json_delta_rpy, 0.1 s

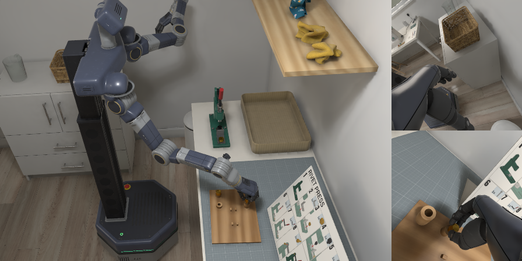R 590 -458 64, 0 0 -100, 100 -3 0, 9, tips 15 33 124, 24 56 126, 6 58 126, -10 39 59, -21 40 54. L 254 696 287, 5 13 -99, 98 17 7, 96, tips 15 12 123, 21 -106 124, 4 -106 125, -13 -107 122, -28 -104 102. Base. Camera 360 -1492 1359, 2 76 -65, 100 -5 -3

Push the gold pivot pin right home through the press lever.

{"right": {"position": {"x": -0.6, "y": 1.2, "z": 11.0}, "rotation": {"roll": 0.0, "pitch": -0.2, "yaw": 0.0}, "grip": 0.00, "thumb": {"thumb_x": -0.9, "thumb_y": -0.8, "thumb_z": 0.5}, "ring": {"ring_x": 0.1, "ring_y": 0.4, "ring_z": -1.2}}}
